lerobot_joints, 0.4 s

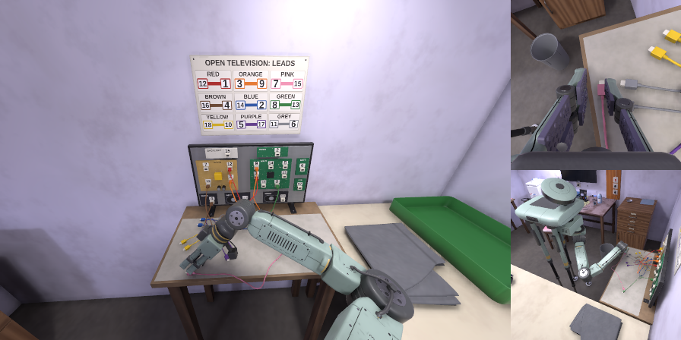R joints 59 76 -79 126 104 -70 -11, 607 179 62, -4 67 -74, 96 -17 -20, 22. Torso joints 607. Base. Head -3 27. Camera 248 -5 567, 89 -5 -45, -5 -100 0
{"j1.pos": 58.9, "j2.pos": 75.5, "j3.pos": -79.1, "j4.pos": 125.9, "j5.pos": 104.1, "j6.pos": -69.9, "j7.pos": -11.4, "grip.pos": 18, "t1.pos": 607.1, "forward.pos": 0.0, "left.pos": 0.0, "turn_left.pos": 0.0, "pan.pos": -3.1, "tilt.pos": 27.0}

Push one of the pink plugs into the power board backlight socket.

{"j1.pos": 58.0, "j2.pos": 74.8, "j3.pos": -80.1, "j4.pos": 124.2, "j5.pos": 104.3, "j6.pos": -70.9, "j7.pos": -14.0, "grip.pos": 18, "t1.pos": 607.0, "forward.pos": 0.1, "left.pos": 0.0, "turn_left.pos": 0.0, "pan.pos": -3.1, "tilt.pos": 27.0}
